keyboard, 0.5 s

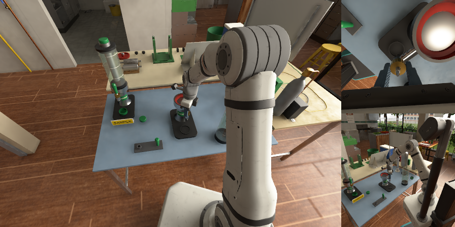R 93 600 521, 0 100 0, 43 0 90, 32. Base. Camera 1544, 0 76 65, 100 0 0

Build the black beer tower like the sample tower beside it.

> e37 z11
